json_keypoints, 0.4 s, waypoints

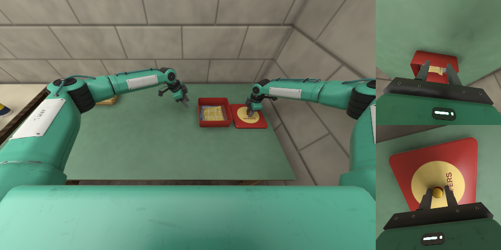R 675 -405 36, 1 -8 -100, -100 1 -1, 34. L 682 5 122, 0 -46 -89, 100 0 0, 44. Base. Head 0 54. Camera 130 -1 665, 58 0 -82, 0 -100 0
{"right": {"points": [673.6, -394.9, 155.5, 701.4, -405.2, 36.1, 647.8, -404.9, 35.7]}, "left": {"points": [681.7, 60.5, 228.6, 713.8, 5.0, 122.3, 650.0, 4.8, 122.2]}, "base": [0.0, 0.0, 0.000], "head": [0.002, 0.948]}

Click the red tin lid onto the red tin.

{"right": {"points": [673.6, -396.0, 158.6, 684.8, -405.8, 39.1, 664.8, -405.9, 38.9]}, "left": {"points": [681.3, 60.1, 228.4, 713.3, 4.8, 121.9, 649.5, 4.6, 121.9]}, "base": [0.0, 0.6, 0.000]}
